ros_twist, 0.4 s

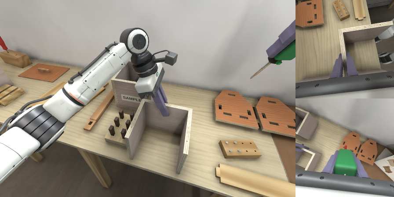R 483 -331 347, 39 0 -92, -1 -100 0, 42. L 493 -65 120, -10 -39 -92, -96 29 -1, 12. Base. Head 0 43. Camera 154 0 497, 73 0 -68, 0 -100 0

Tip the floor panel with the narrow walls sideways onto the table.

right_twist: {linear: {x: 0.000, y: 0.000, z: 0.000}, angular: {x: 0.00, y: 0.00, z: 0.00}}
right_gripper: {position: 0.032}
left_twist: {linear: {x: -0.001, y: 0.001, z: -0.017}, angular: {x: 0.00, y: 0.00, z: 0.00}}
left_gripper: {position: 0.000}
cmd_vel: {linear: {x: 0.000, y: 0.000}, angular: {z: 0.000}}
head: {pan: 0.00, tilt: 0.00}
